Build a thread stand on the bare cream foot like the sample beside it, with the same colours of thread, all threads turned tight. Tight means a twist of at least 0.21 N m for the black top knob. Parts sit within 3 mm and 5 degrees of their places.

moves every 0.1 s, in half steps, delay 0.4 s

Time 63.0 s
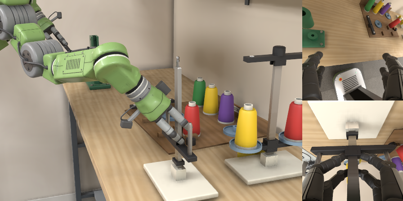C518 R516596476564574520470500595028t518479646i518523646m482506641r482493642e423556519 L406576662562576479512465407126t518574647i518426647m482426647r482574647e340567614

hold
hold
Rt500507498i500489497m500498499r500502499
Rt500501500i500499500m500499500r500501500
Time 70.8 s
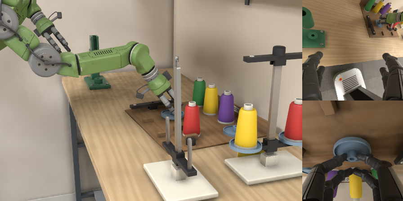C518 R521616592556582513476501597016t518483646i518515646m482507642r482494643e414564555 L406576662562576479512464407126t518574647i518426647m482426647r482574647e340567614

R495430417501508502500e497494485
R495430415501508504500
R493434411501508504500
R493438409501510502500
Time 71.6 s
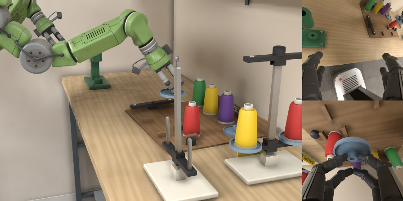C518 R518588564555583510485498599016t518484646i518516646m482506643r482494643e411560550 L406576662562576479512464407126t518574647i518426647m482426647r482574647e340567614

R509462400502512499500
R508466398500510497500
R500474397498508497500
R488484395498506497500
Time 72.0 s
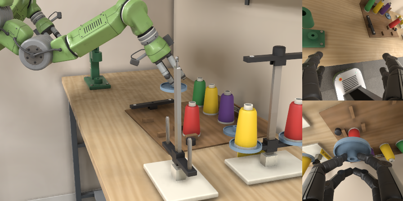C518 R519578543555583508492496600016t518484646i518516646m482506643r482494643e413557546 L406576662562576479512464407126t518574647i518426647m482426647r482574647e340567614

R477492396498506497500
R469502399498504497500
R463514404495504496500
R462526414495504496500
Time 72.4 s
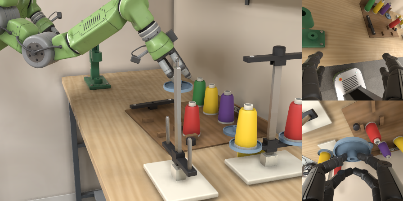C518 R520572521557582504498496600016t518484646i518516646m482506643r482494643e418554541 L406576662562576479512464407126t518574647i518426647m482426647r482574647e340567614

R471536439
R483536466
R492524486497502500500
hold
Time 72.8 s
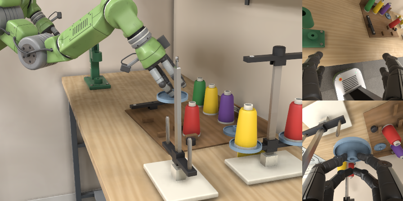C518 R514574500559581501501497600016t518484646i518516646m482506643r482494643e417554535 L406576662562576479512465407126t518574647i518426647m482426647r482574647e340567614

hold
hold
hold
hold
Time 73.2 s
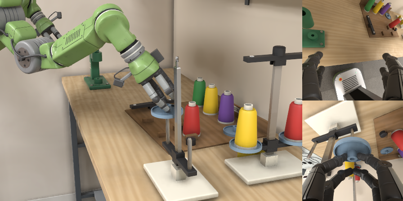C518 R511580492559580500502499600016t518484646i518516646m482506643r482494643e415557534 L406576662562576479512465407126t518574647i518426647m482426647r482574647e340567614

R497498502
hold
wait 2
R498500501
R498504501498500497500
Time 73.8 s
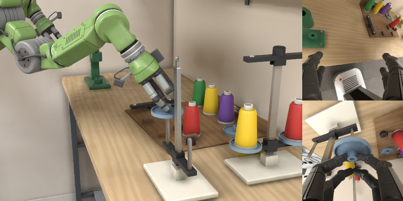C518 R511580493559580499503499600016t518484646i518516646m482506643r482494643e414557534 L406576662562576479512465407126t518574647i518426647m482426647r482574647e340567614

R500506503
R497508502
R498508501
R498508501
R498508501
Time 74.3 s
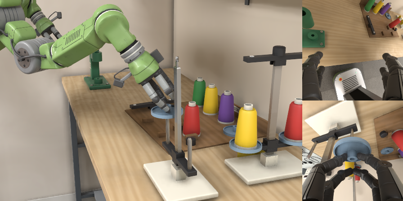C518 R511580493560580499502500600016t518484646i518516646m482506643r482494643e414557535 L406576662562576479512465407126t518574647i518426647m482426647r482574647e340567614

R498508501
R498506501
hold
hold
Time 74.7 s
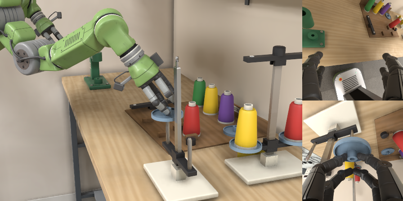C518 R511582493560580499502500600016t518484646i518516646m482506643r482494643e413558535 L406576662562576479512465407126t518574647i518426647m482426647r482574647e340567614

hold
hold
R499514498
R499532498500500503500
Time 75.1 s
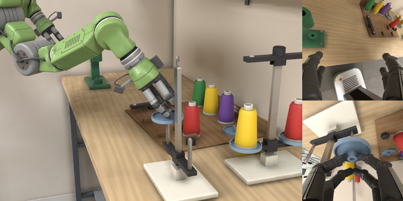C518 R511584493561580498502500600016t518484646i518516646m482506643r482494643e413558536 L406576662562576479512465407126t518574647i518426647m482426647r482574647e340567614

R500556500
R501570502
R500566503
R498548501
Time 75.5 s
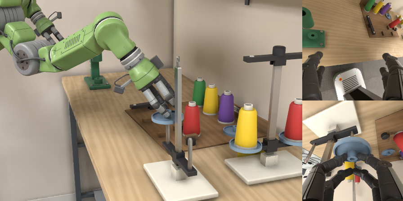C518 R511585493560580499502500600016t518484646i518516646m482506643r482494643e413559536 L406576662562576479512465407126t518574647i518426647m482426647r482574647e340567614

R498526501
hold
hold
Rt500509497i500489496m500496498r500504498
